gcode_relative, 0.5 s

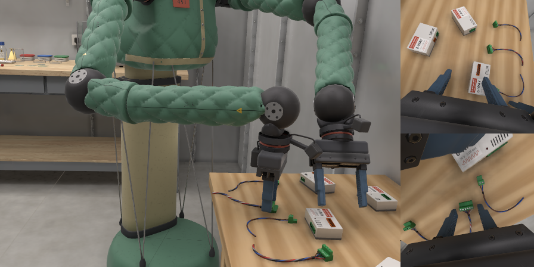R 881 -302 21, 0 0 -100, 54 -84 0, 47. L 1014 -237 58, 44 -34 -83, -62 -79 0, 71. Camera 1409 -917 390, -76 60 -27, 61 79 4

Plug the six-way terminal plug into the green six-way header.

T1 G91 G1 X-0.4 Y-0.1 Z-6.3 A0.0 B0.0 C0.0 S7.1
